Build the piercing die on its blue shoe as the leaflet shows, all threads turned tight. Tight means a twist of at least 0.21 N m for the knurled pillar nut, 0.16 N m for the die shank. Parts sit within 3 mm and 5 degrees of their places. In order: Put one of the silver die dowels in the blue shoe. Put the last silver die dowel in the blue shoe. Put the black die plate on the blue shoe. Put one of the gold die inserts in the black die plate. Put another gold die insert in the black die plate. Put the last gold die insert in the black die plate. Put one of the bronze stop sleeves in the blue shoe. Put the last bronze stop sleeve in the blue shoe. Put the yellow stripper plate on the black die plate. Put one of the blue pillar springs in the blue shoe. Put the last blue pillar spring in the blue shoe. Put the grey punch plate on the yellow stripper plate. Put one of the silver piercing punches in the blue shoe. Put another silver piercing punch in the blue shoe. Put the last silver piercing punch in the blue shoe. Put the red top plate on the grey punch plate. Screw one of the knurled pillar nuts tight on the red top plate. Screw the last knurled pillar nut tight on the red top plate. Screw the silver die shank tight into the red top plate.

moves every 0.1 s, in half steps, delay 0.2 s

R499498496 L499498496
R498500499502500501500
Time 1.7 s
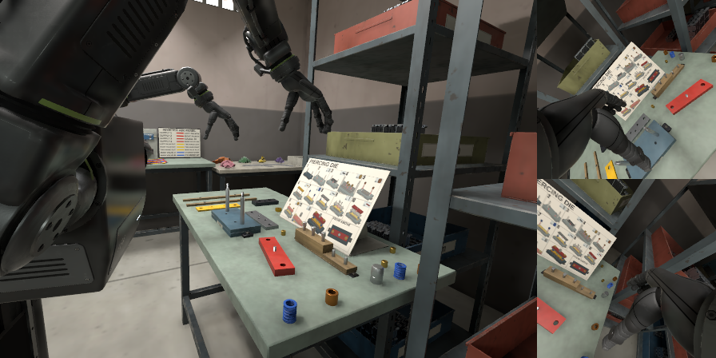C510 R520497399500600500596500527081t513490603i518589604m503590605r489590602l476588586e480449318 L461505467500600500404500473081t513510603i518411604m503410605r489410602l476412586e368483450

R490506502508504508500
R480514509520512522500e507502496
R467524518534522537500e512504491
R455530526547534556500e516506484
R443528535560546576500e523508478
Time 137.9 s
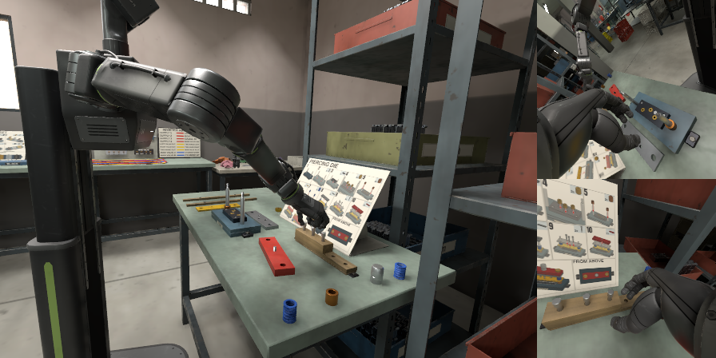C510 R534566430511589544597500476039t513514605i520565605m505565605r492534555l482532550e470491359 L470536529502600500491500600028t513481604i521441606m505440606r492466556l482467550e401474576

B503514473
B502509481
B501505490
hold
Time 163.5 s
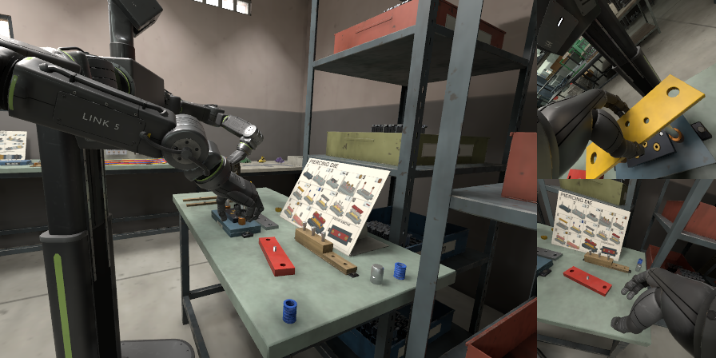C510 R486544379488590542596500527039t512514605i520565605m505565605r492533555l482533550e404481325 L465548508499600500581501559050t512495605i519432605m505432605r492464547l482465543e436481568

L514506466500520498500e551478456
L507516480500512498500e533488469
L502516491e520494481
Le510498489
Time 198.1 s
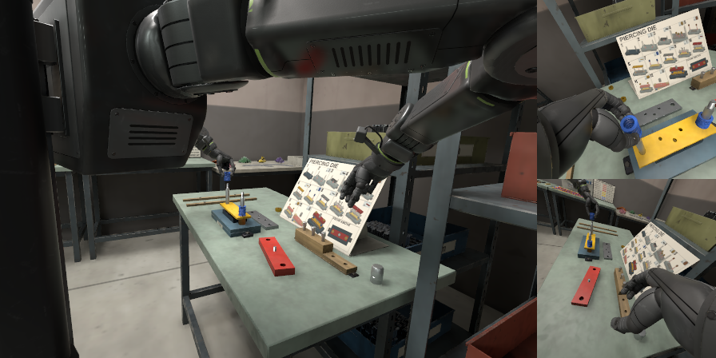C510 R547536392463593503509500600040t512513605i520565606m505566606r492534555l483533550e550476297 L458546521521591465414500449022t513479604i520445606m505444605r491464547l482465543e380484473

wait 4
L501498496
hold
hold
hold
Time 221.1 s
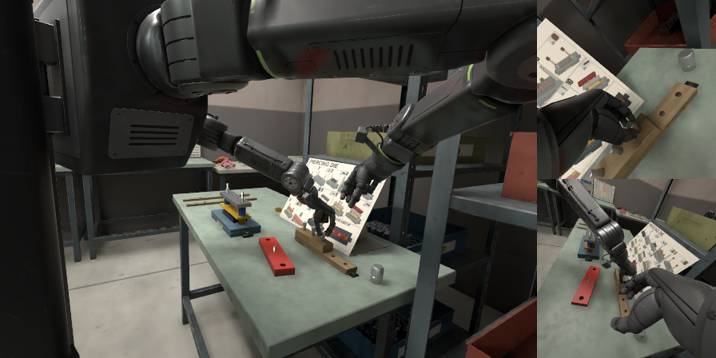C510 R547536392463593503509500600040t512513605i520565606m505566606r492534555l483533550e550477297 L546575440500600500404500473008t512471605i521450606m505450606r492466556l482467550e454502449

Lt501491497i499505498m500502498r500500499l500500499
Lt501489496i499506498m500502498r500500497l500500498
Lt501491497i499505498
L498490499l500500498
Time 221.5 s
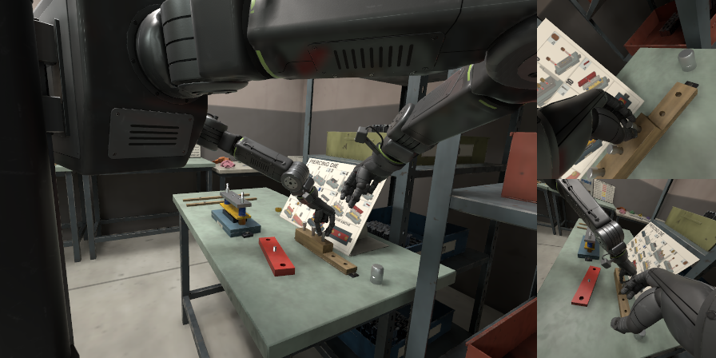C510 R547536392463593503509500600040t512513605i520565606m505566606r492534555l483533550e550477297 L546575440500600500404500473007t512470605i521451606m506450605r492466555l482467550e454502449

L496474499r500500498l500500498
L496448499t502492498m499504499
L496422499r499500498l501499498
L493398504r499499498
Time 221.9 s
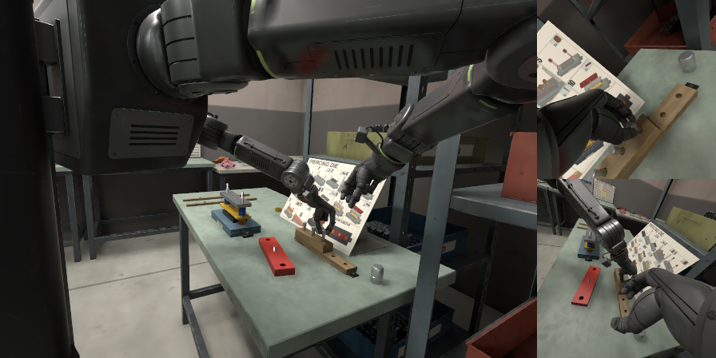C510 R547536392463593503509500600040t512513605i520565606m505566606r492534555l483533550e550477297 L546572440500600500404500473007t512470605i521451606m505450605r492466552l482467547e454500450

L486384510t502491497i499506498e484432537
L466394527t502490497l500499499e467434548
L436424551r500499498l500500499e437446561
L411456572t501490497i498506498l500500498e416466566
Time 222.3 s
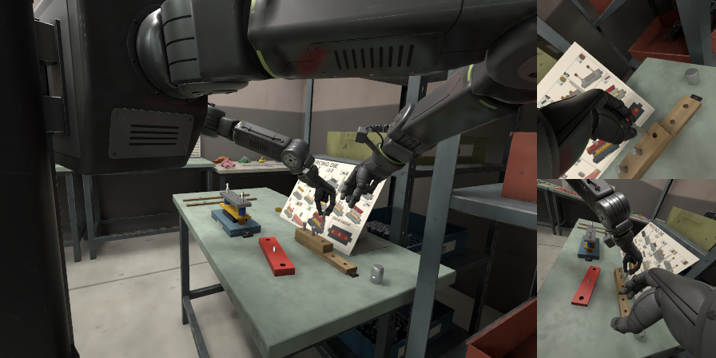C510 R547536392463593503509500600040t512513605i520565606m505566606r492534555l483533550e550477297 L544554442501600500404501473006t512470605i521451606m505451606r491465550l482466546e450490457

L397476583m500504498e401478564
L392484589e397482557
L392488589e393484549
L392490587e395480543
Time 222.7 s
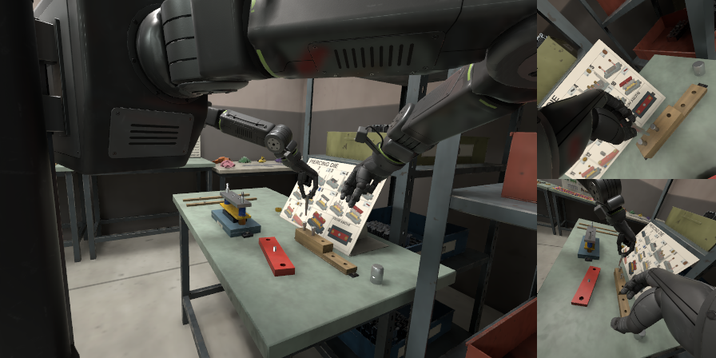C510 R547536392463593503509500600040t512513605i520565606m505566606r492534555l483533550e550476297 L529548455501600500404501473006t512470605i521451606m505451605r492465548l482466544e434484468

Re502504501 L392490587
L394488588
L392488589
L392490589
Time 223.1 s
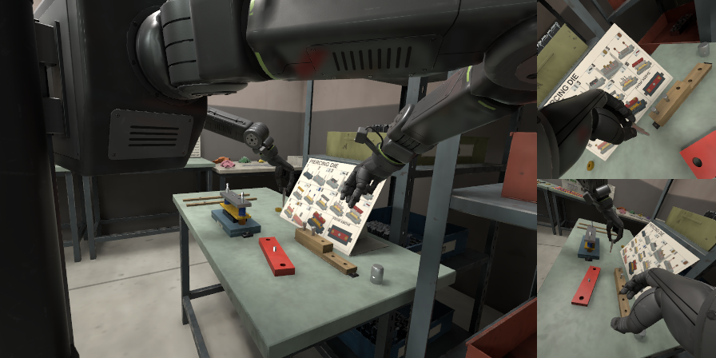C510 R547536392463593503509500600040t512513605i520565606m505566606r492534555l483533550e550477296 L511546470501600500404501473006t512470605i521451606m505451605r492465548l482466544e416481475

L392488589
L394488586
L394488586
L394488586
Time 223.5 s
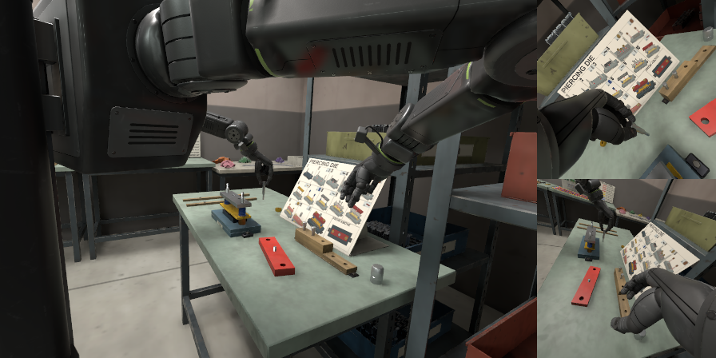C510 R547536392463593503509500600040t512513605i520565606m505566606r492534555l483533550e550477297 L493544486501600500404501474006t512470605i521451606m505451605r492465548l482466544e398479477

L394488588
L401488582
L411492574e445496487
L432502556
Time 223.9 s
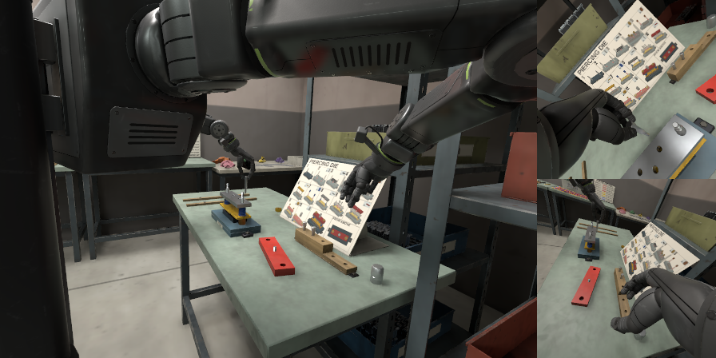C510 R547536392463593503509500600040t512513605i520565606m505566606r492534555l483533550e550477297 L476542501501600500404501473006t512470605i521451606m505451605r492465548l482466544e383479475

L455518536
L476522518
hold
hold
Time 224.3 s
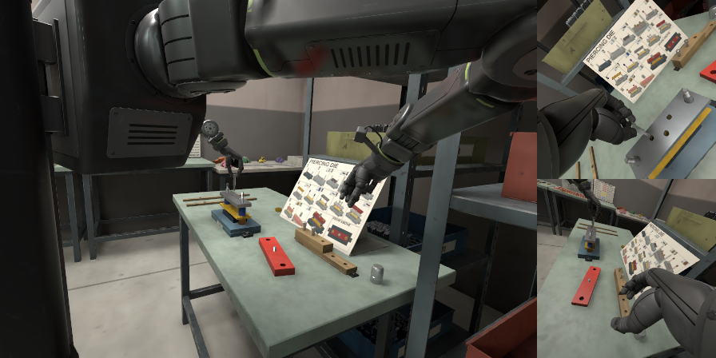C510 R547536392463593503509500600040t512513605i520565606m505566606r492534555l483533550e550477297 L467544509501600500404500473006t512470605i521451606m505451605r492465548l482466544e379479473

L500500498
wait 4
L500500498
hold
hold
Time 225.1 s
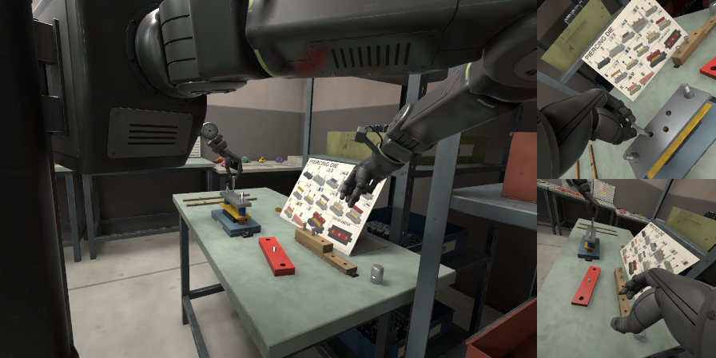C510 R547536392463593503509500600040t512513605i520565606m505566606r492534555l483533550e550477297 L467546509500600500404500473006t512470605i521451606m505451605r492465548l482466544e379480473

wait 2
L501502496
L503506495
L503510495
L501510498
L500508498
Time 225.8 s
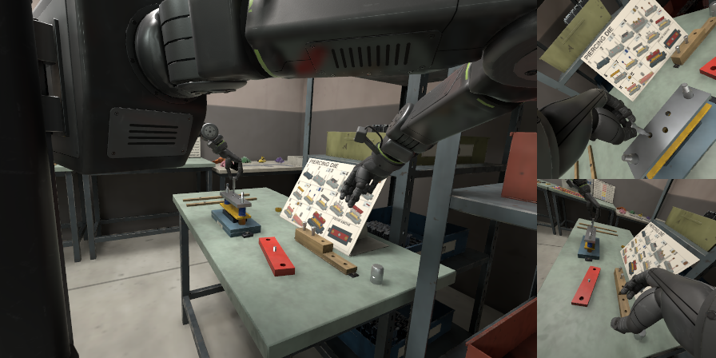C510 R547536392463593503509500600040t512513605i520565606m505566606r492534555l483533550e550477297 L467547509500600500404500474006t512470605i521451606m505451605r492465548l482466544e380480474

L500506498
L498504499
L498504499
hold
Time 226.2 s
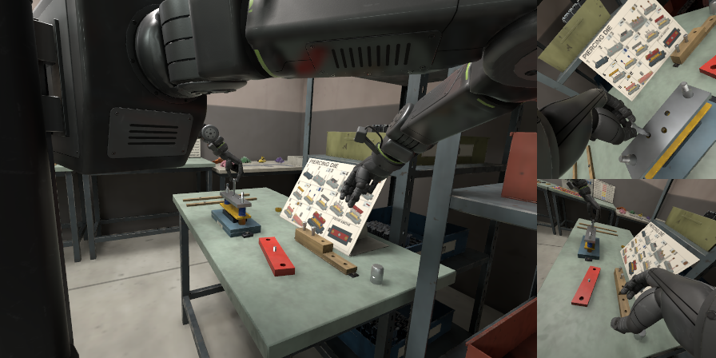C510 R547536392463593503509500600040t512513605i520565606m505566606r492534555l483533550e550477297 L467548509500600500404500474006t512470605i521451606m505451605r492465548l482466544e380481474

L500502498
L500502498
L498504499
L498506499
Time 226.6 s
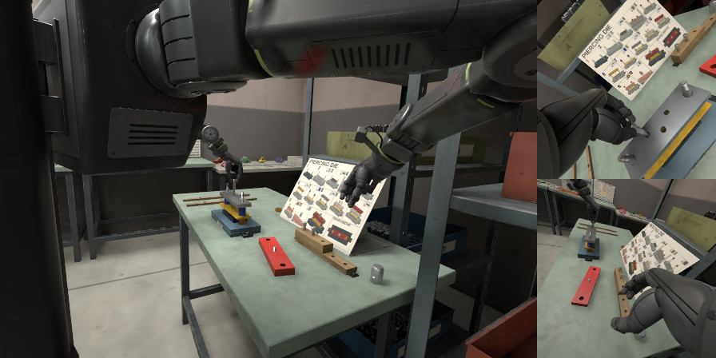C510 R547536392463593503509500600040t512513605i520565606m505566606r492534555l483533550e550477297 L467549509500600500404500473006t512470605i521451606m505451605r492465548l482466544e380481474

L496508499500500498500
L498510499
L496512499499500496500
L496512499
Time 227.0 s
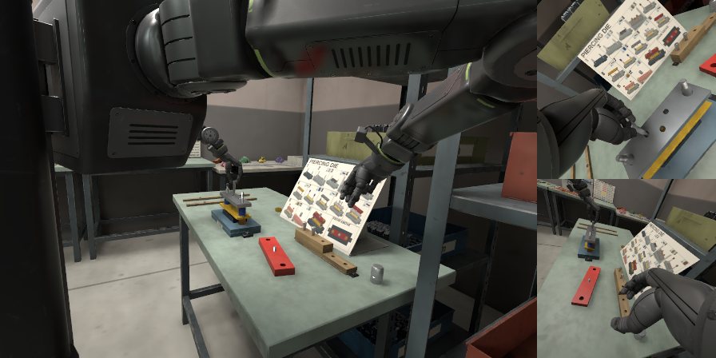C510 R547536392463593503509500600040t512513605i520565606m505566606r492534555l483533550e550477297 L467550509501600500404501473006t512470605i521451606m505451605r492465548l482466544e380482474

L496512499t500491497i498507498l500499500
L498512499500500498500
L500512498
L500512498
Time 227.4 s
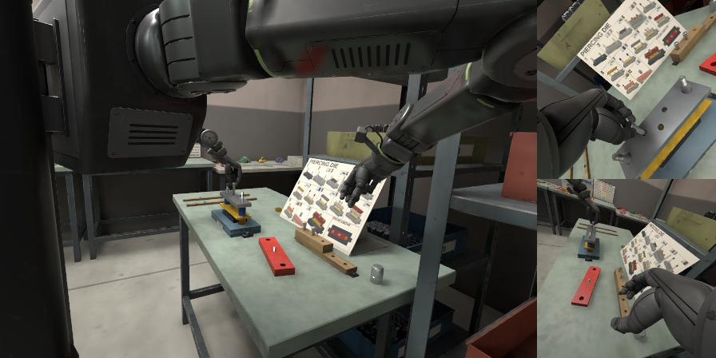C510 R547536392463593503509500600040t512513605i520565606m505566606r492534555l483533550e550477297 L467553509502600499404502474006t511470605i520451606m505451605r492465548l482465544e380483474

L498512499
L498512499
L498512499
L499512496
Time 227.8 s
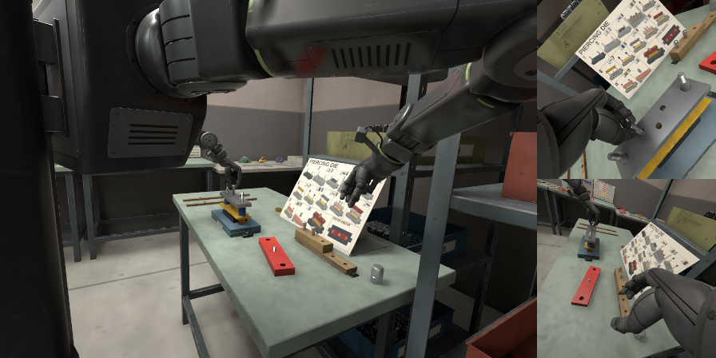C510 R547536392463593503509500600040t512513605i520565606m505566606r492534555l483533550e550477297 L467555509503600499404502473006t511470605i520451606m505451605r492465548l482465544e381484474

L499512496
L500512498
L498512499
L498512499t502490497
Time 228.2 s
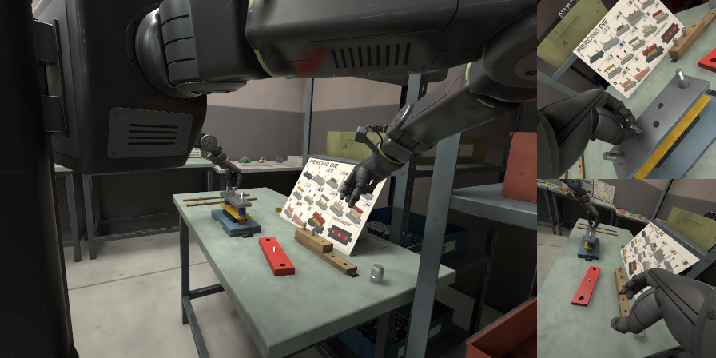C510 R547536392463593503509500600040t512513605i520565606m505566606r492534555l483533550e550477297 L467557509503600499404502474006t511470605i520451606m505451605r492465548l482465544e381485474

L498512499
L500512498
L500512498
L500510498
